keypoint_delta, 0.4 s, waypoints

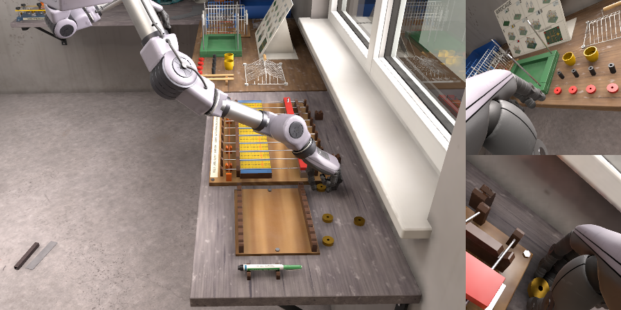R 241 742 1005, 1 100 0, 100 -1 1, 23, tips 15 26 125, 22 64 126, 5 64 126, -11 40 66, -27 38 60. L -342 553 1927, 0 100 0, -76 0 -65, 96, tips 15 12 123, 26 -105 124, 5 -106 125, -16 -106 122, -40 -102 103. Base. Camera 743, -1 53 85, 100 1 0

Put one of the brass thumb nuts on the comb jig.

R500494500517500500481500500t501518495i499493498m500493497r500500495l500500497 L500500500500500500500500500t500500500i500500500m500500500 B500500500
